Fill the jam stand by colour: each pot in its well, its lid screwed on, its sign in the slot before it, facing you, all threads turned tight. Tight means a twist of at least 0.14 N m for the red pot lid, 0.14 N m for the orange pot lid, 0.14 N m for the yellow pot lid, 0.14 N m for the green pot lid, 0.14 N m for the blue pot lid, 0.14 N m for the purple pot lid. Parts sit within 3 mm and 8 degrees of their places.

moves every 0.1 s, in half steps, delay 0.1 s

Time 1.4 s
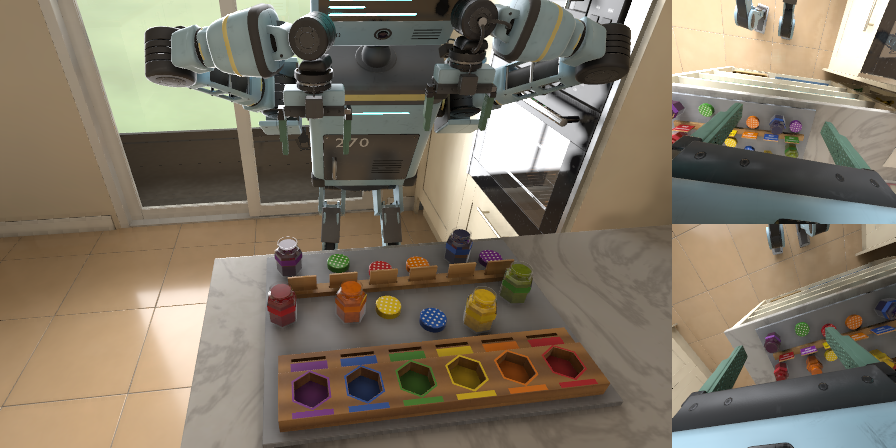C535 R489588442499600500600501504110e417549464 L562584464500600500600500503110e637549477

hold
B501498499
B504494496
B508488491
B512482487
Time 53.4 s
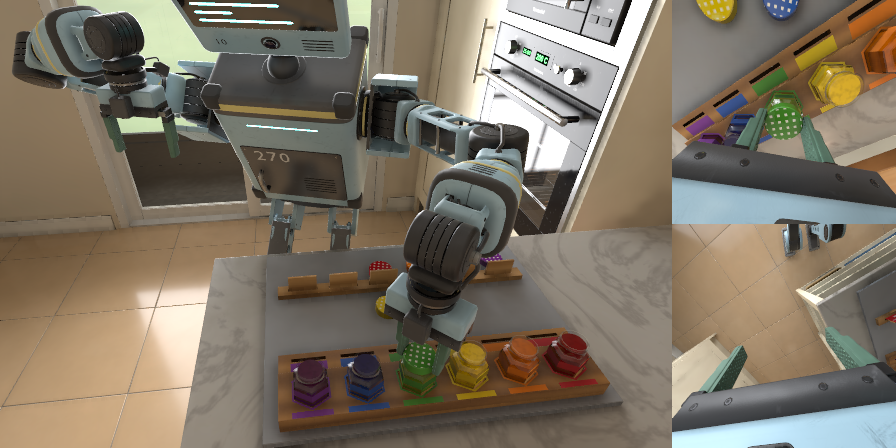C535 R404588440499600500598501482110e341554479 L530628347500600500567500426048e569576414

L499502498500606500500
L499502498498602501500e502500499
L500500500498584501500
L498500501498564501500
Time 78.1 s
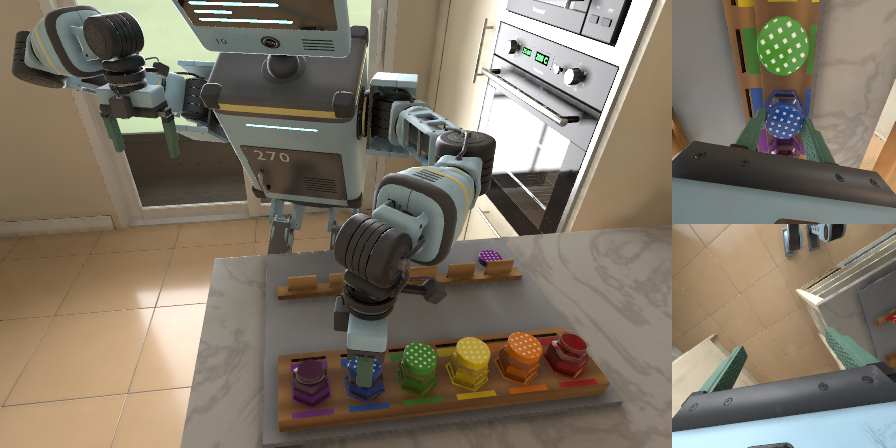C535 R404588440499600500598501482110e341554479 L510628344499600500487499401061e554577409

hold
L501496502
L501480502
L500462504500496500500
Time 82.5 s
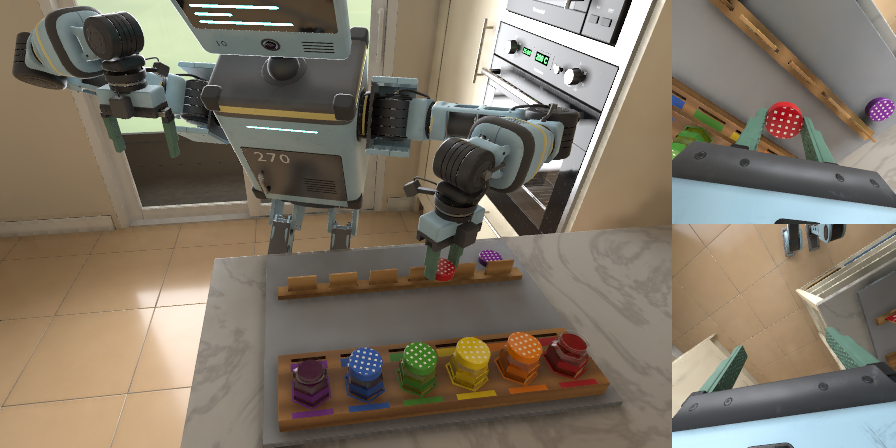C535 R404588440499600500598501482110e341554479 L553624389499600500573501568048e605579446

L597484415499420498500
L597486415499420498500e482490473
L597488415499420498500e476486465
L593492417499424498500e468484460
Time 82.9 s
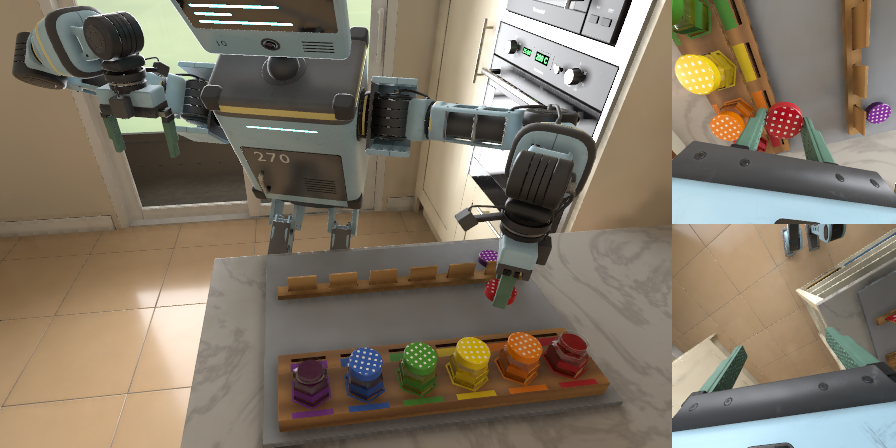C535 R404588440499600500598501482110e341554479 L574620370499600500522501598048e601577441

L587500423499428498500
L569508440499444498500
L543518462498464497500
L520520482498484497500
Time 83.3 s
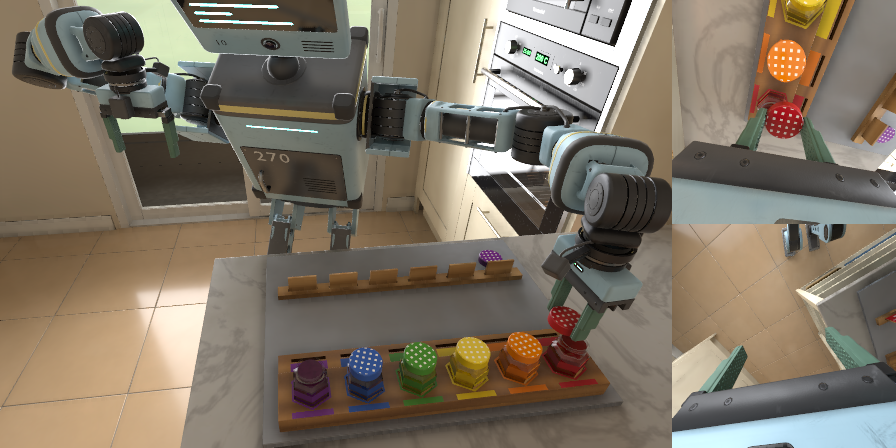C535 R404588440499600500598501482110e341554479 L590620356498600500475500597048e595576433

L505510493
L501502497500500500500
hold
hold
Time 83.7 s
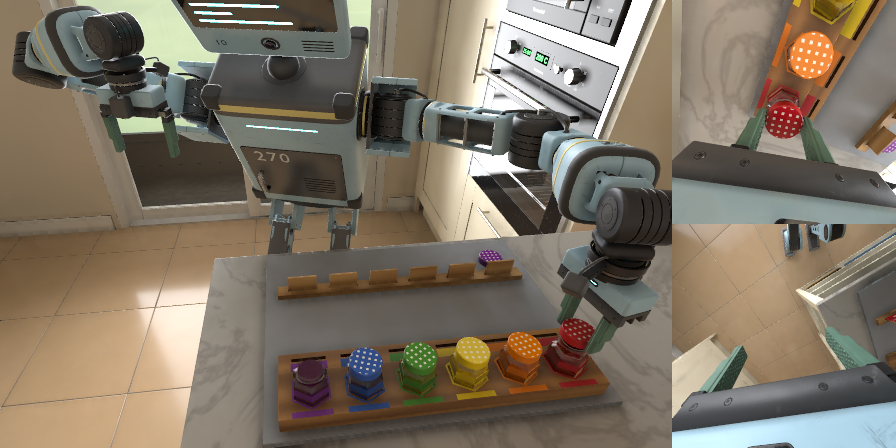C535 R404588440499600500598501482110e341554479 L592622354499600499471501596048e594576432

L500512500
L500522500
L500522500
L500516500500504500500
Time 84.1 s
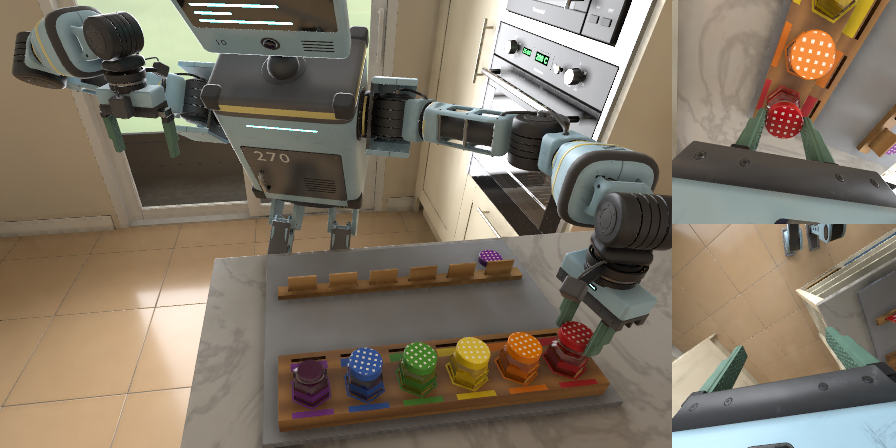C535 R404588440499600500598501482110e341554479 L592625354499600499471501596048e594578432

L500510500500522500500
L500504500500544500500
L500502500500572500500
L500502500500594500500e497496499
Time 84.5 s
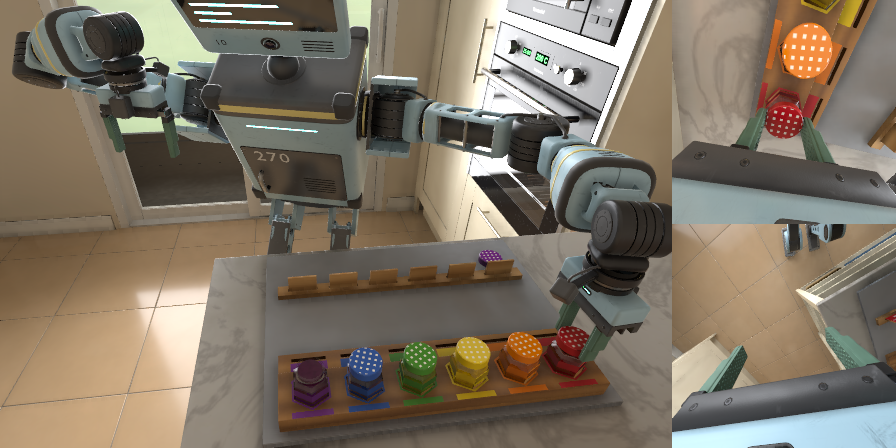C535 R404588440499600500598501482110e341554479 L591627354499600499494501600048e594579432

L500502500500604500500
L500502500500606500500
L499502498500606500500
L499502498500604500500e497498499
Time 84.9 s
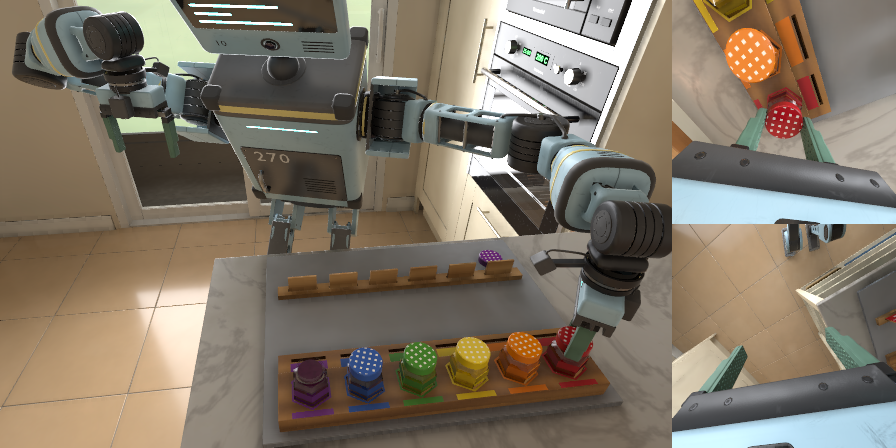C535 R404588440499600500598501482110e341554479 L591627354500600499566501575048e594579432

L499502498500606500500
L500502500500606500500
L500502500500606500500
L500502500500606500500e497498499
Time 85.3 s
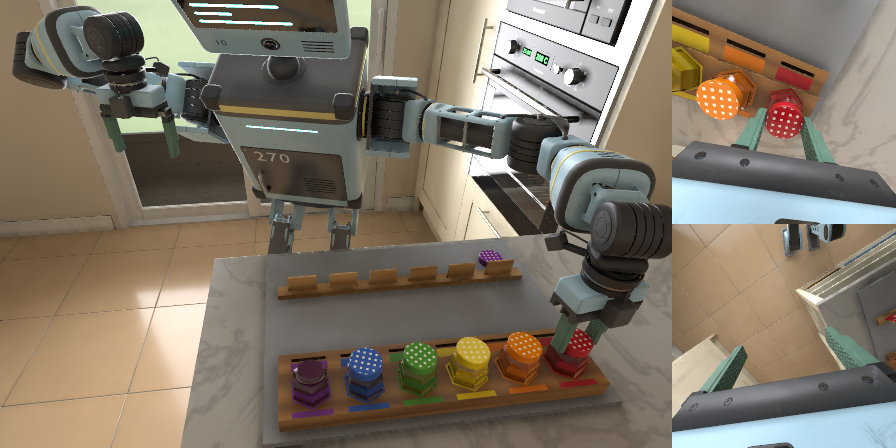C535 R404588440499600500598501482110e341554479 L591627354499600499600501506048e594579432

L498502501500606500500
L498502501500606500500
L498502501500606500500
L498502501500604500500e502500499
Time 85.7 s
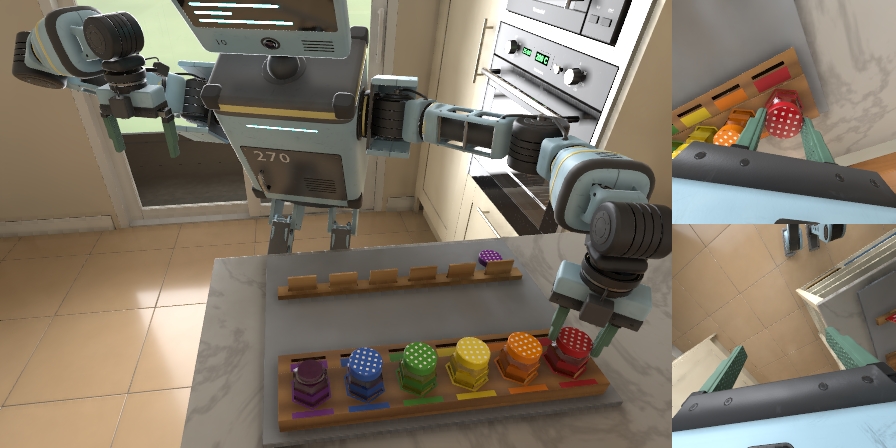C535 R404588440499600500598501482110e341554479 L591627354499600499574500433048e595579432

L498502501500606500500
L498502501500602500500
L498502501500584500500
L500502500500562500500
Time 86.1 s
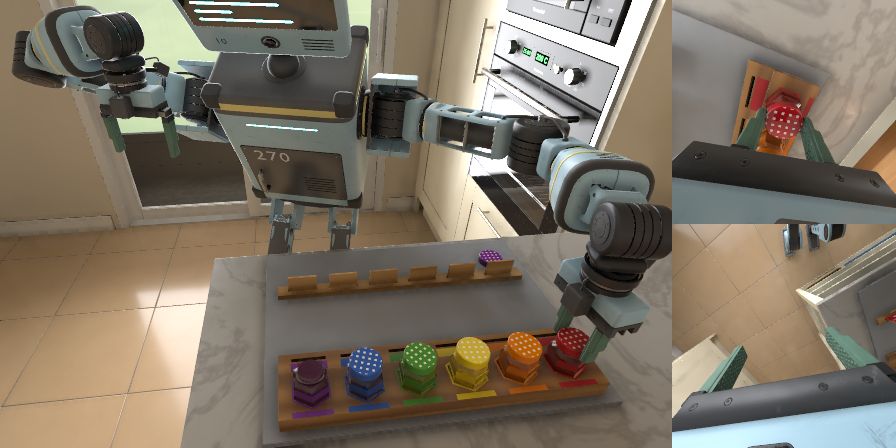C535 R404588440499600500598501482110e341554479 L591628354500600499509499400049e595580432

Re501500502 L500500500500536500500e500494500
hold
hold
L500500500500508500500
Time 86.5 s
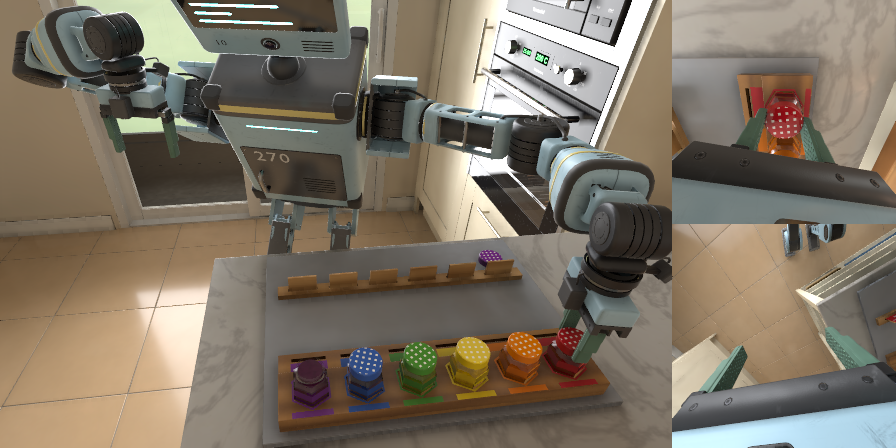C535 R404588440499600500598501482110e341554479 L591628354499600499489499401048e595579432

hold
L500500500500508500500
hold
hold
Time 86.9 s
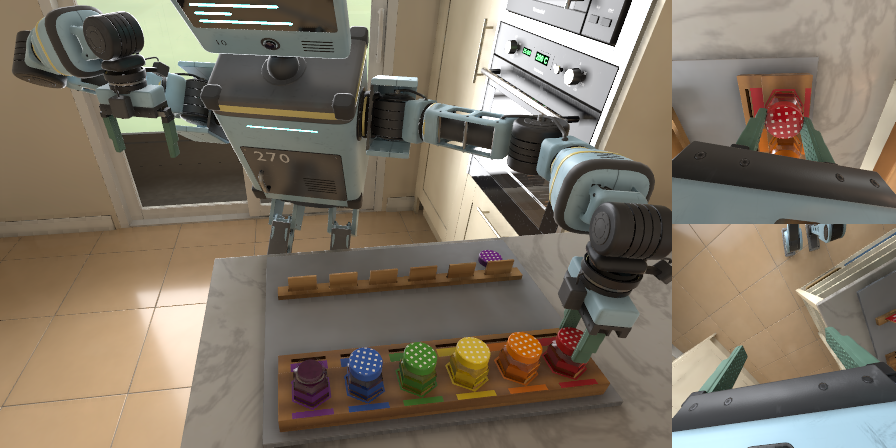C535 R404588440499600500598501482110e341554479 L591628354499600499487499401048e595579432

L500500500500500500513
hold
hold
hold
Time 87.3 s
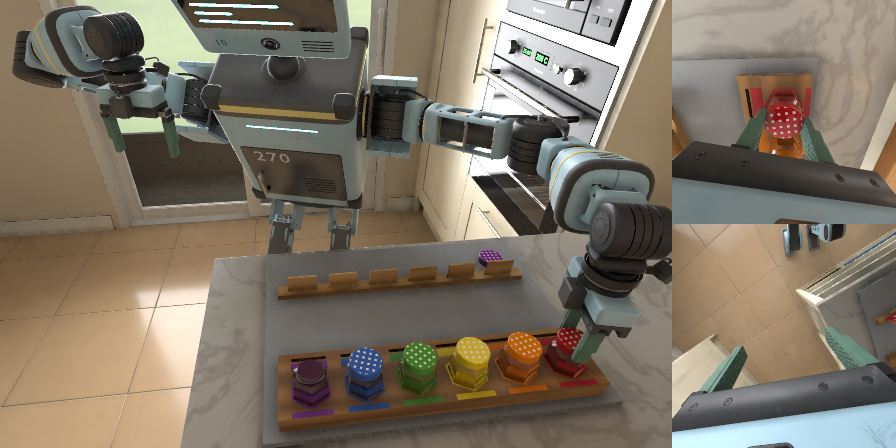C535 R404588440499600500598501482110e341554479 L591628354499600499487499401048e595579432

hold
hold
L500496500
L500478500
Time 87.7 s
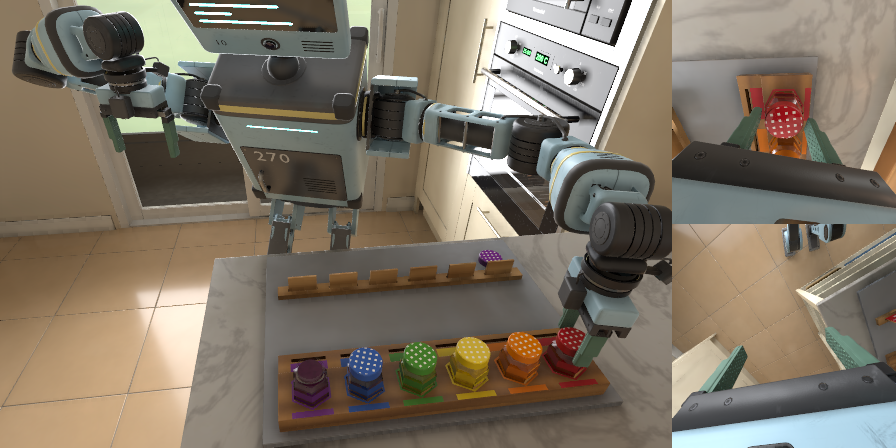C535 R404588440499600500598501482110e341554479 L591628354499600499487499401061e595579432

L499460507500498500500
L494466542500480500500
L492484578500460500503
L492500603500446500500
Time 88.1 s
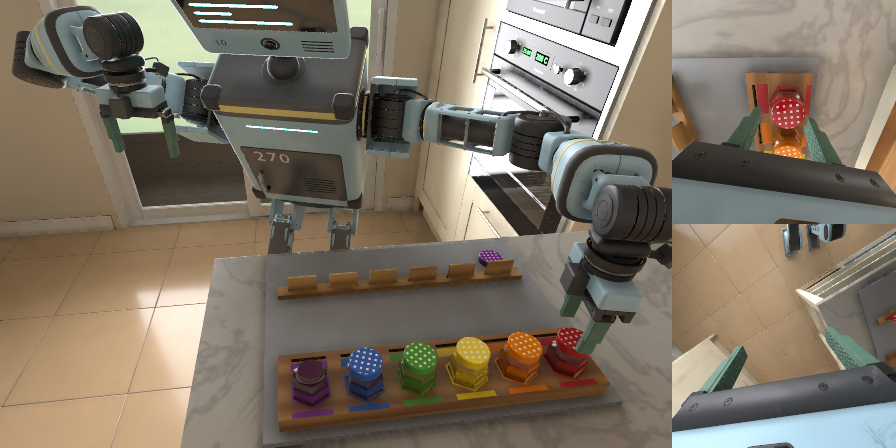C535 R403588440499600500598501482110e341554479 L590621360500600499497499400061e601578440

L488510617500438500500
L485518624501434502500
L484524626501434502500
L485528628501434502500
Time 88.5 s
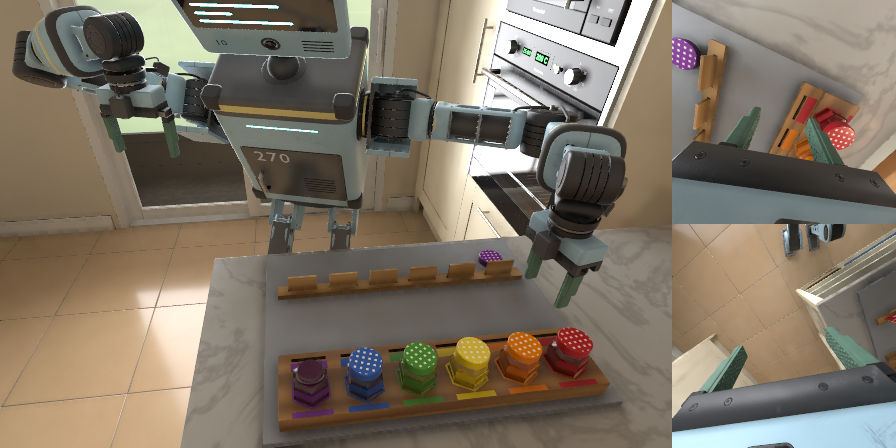C535 R404588440499600500598501482110e341554479 L588624385500600498542498409064e613585462

L485528628501434502503
Re500500500 L486526625503436501500e516538606
L488526620503438501500e509544605
L489526598502448503500
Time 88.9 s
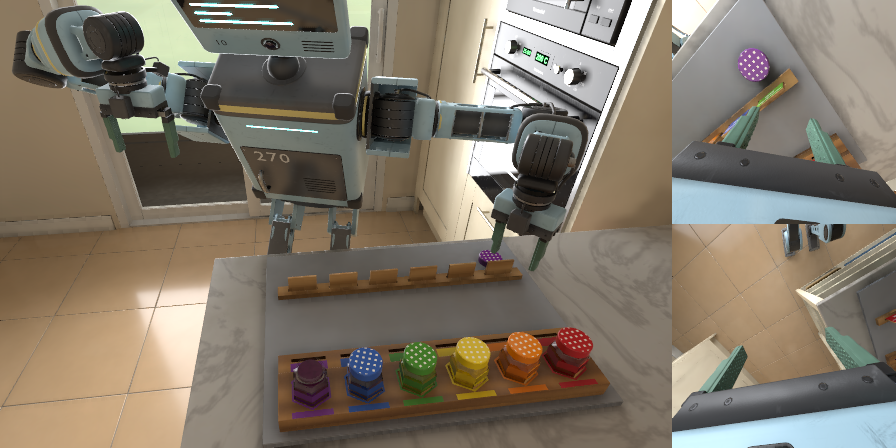C535 R404588440499600500598501482110e341554479 L586629413501600498579498439067e617592485

L491526569502464503500
L494518538501480502500
L497508515502492499500
hold
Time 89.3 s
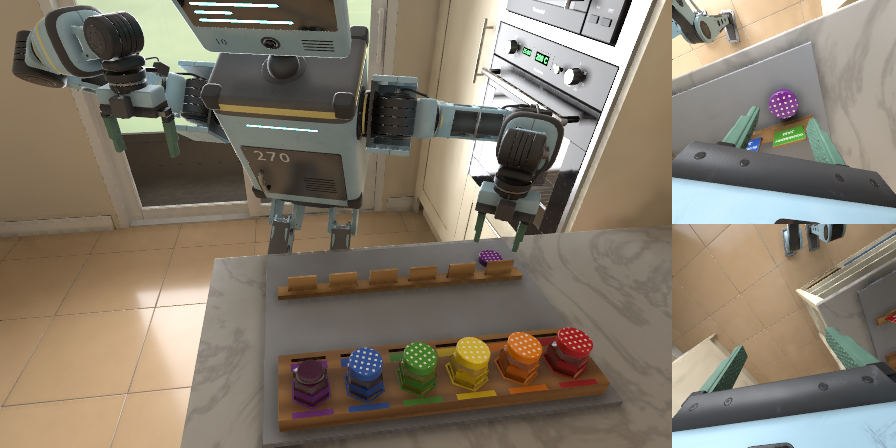C535 R404588440499600500598501482110e341554479 L585634425500600499591500459067e617595495

hold
hold
hold
L500520500
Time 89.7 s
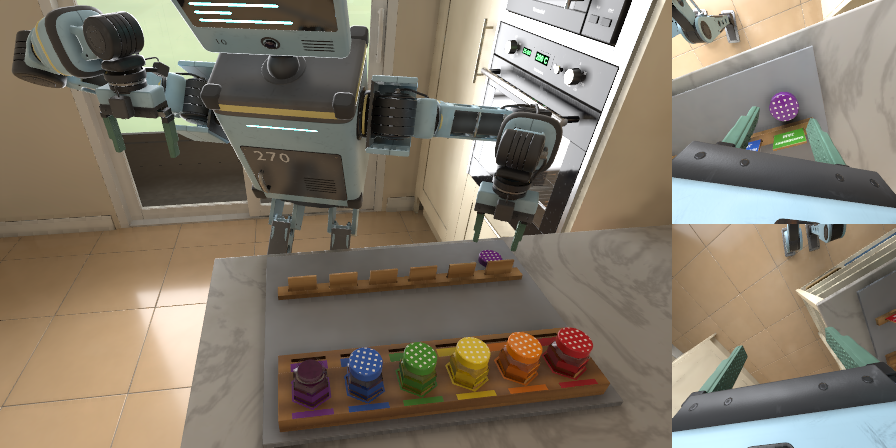C535 R404588440499600500598501482110e341554479 L585634426500600499591500459067e617595495

L502540499
L502550499
L500548500e499506505
L500534500
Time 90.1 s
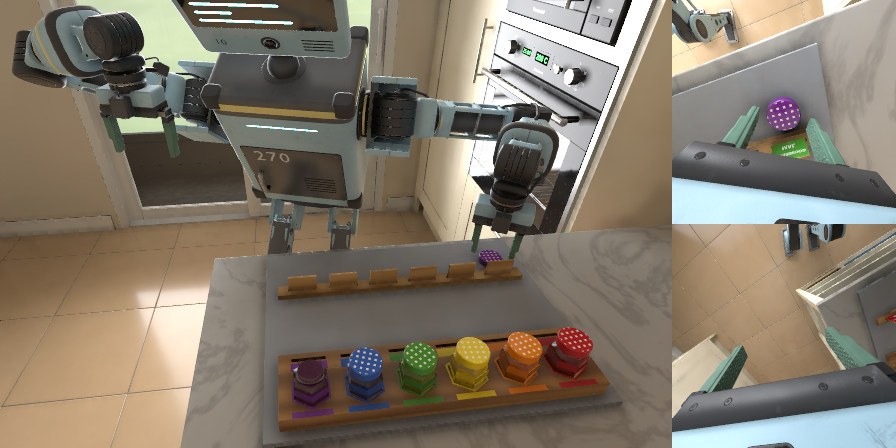C535 R404588440499600500598501482110e341554479 L585644425500600500591500459067e617595496

L500516500498500501471
hold
hold
hold
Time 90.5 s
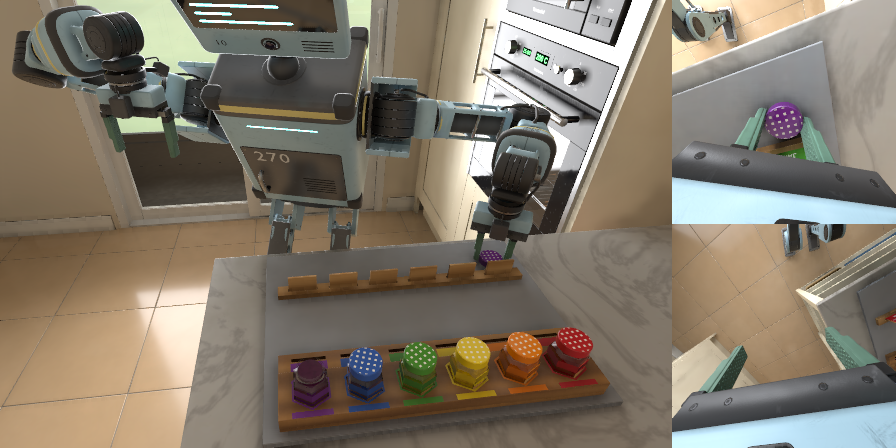C535 R404588440499600500598501482110e341554479 L585646426500600499591500459048e617596497

L499496498
L495478496500496500500
L488456491500492500500
L467438470500476500500
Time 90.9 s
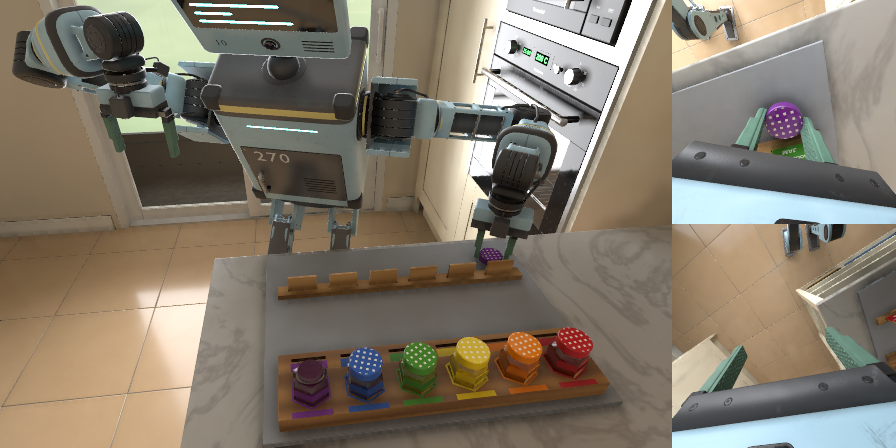C535 R404588440499600500598501482110e341554479 L584641425500600499593500462048e617595495

L443430448500460500500
L422448427503446501500
L410472418501438502500
L406484415500434500500
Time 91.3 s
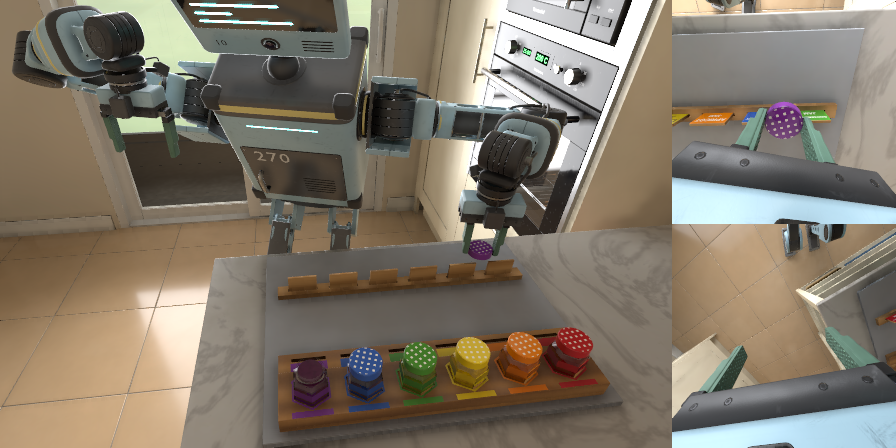C535 R404588440499600500598501482110e341554479 L568630410500600500600500499048e615587471

L406486415498434501500
L405486414498432501500e448460385
L407486413498432501500e438458390
L407486413498432501500e430464397
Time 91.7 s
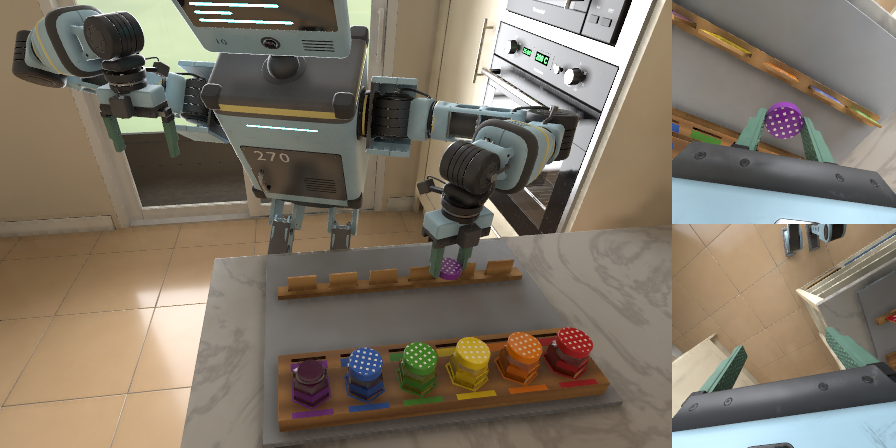C535 R404588440499600500598501482110e341554479 L547626392500600500588500548048e604578444

L406488415498432501500e419472401
L405486414498434501500e412472410
L407486413500434500500e405476418
L407484413498432501500e397480425
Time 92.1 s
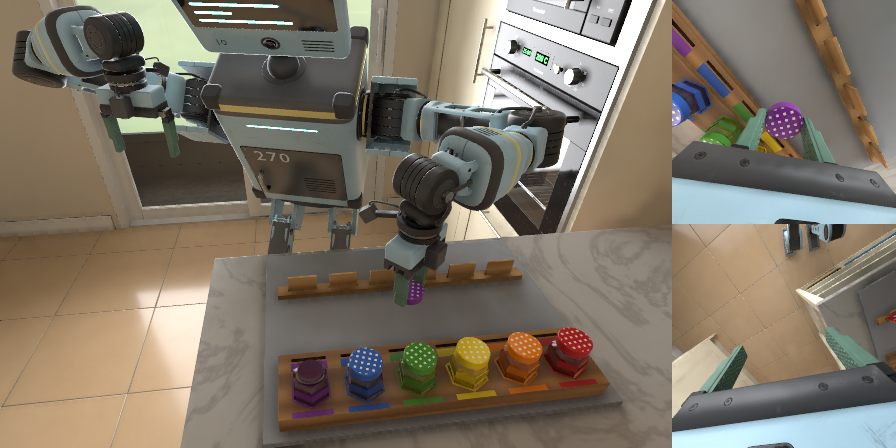C535 R404588440499600500598501482110e341554479 L525624374500600501554500584048e584573424

L407488413497432499500e392482435
L407490413498434501500e384488442
L409490413498434501500e377496450
L420494424497440499500e381502462
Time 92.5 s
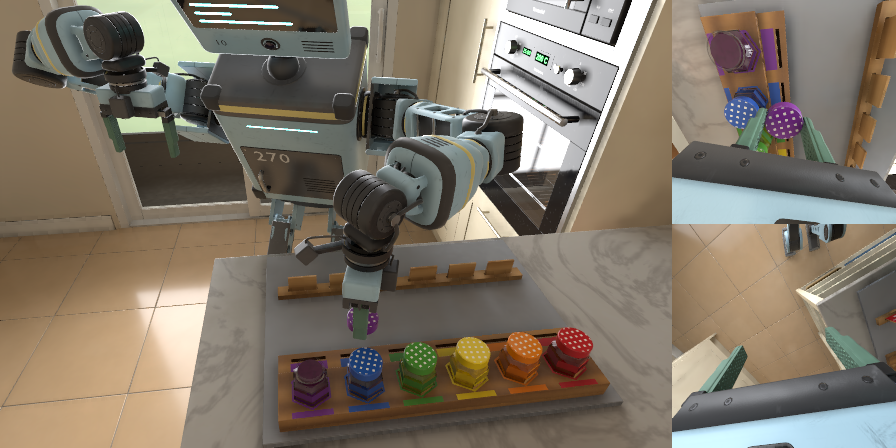C535 R404588440499600500598501482110e341554479 L504621355499600501507499600048e558570411

L430496434497450499500e385504471
L442502443498458501500e393504482
L459510457498468501500e415512488
L477510472497480499500
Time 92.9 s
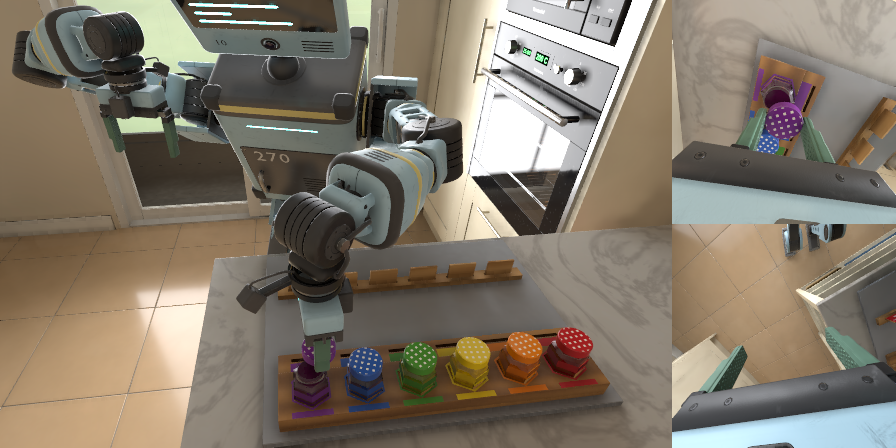C535 R404588440499600500598501482110e341554479 L491621344499600500475500597048e535572407

L490508487499490498500
L500502496
hold
hold
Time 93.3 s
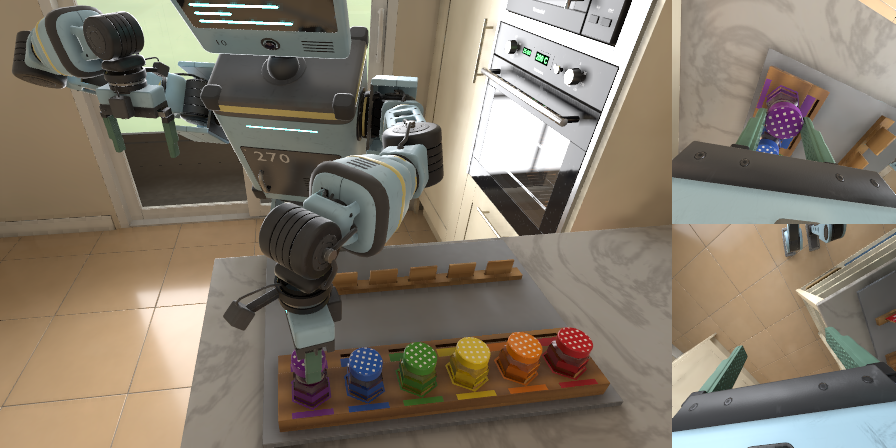C535 R404588440499600500598501482110e341554479 L489623342500600500470500596048e532573407

hold
L502510499
L502520499
L502522499
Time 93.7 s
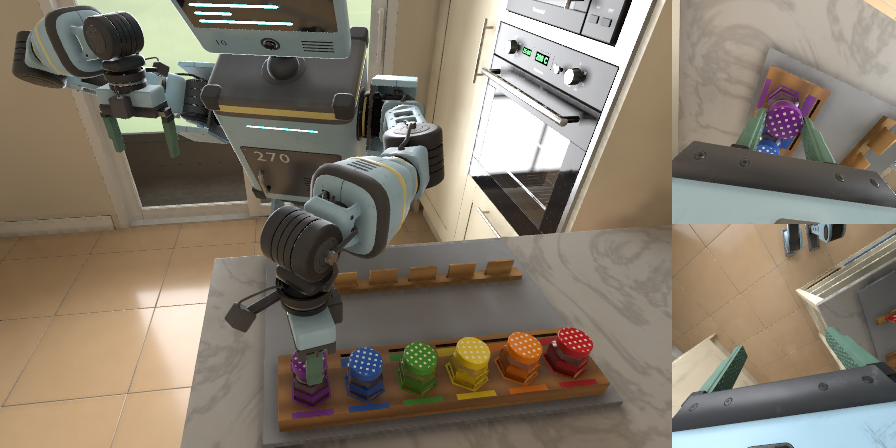C535 R404588440499600500598501482110e341554479 L490625342500600500471500596048e532574407

L500518500501504502500
L500512500501522502500
L500504500500546500500
L500502500500574500500
